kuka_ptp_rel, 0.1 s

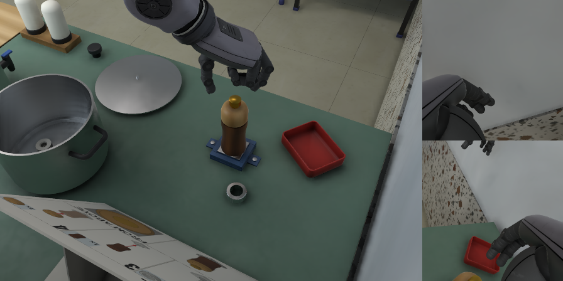R joints -21 21 113 28 -55 -14, 366 -324 196, 0 0 -100, 94 33 0, 57, tips 15 11 125, 24 82 126, 5 82 125, -11 40 66, -27 37 60. L joints 35 -17 46 156 46 -164, 637 -18 204, 0 0 -100, -100 0 0, 96, tips 15 12 123, 26 -105 124, 5 -106 125, -16 -106 122, -40 -102 103. Torso joints 693. Base. Camera 411 -810 644, -11 62 -78, 99 15 -2

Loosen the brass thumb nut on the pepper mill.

R: PTP_REL {A1 0.10, A2 -0.19, A3 -0.04, A4 -0.12, A5 -0.10, A6 -0.08}
R: GRIP(51.8)
R: SET_index({index_x 0.0, index_y -1.4, index_z 0.0})
R: SET_middle({middle_x 0.0, middle_y -1.4, middle_z 0.0})
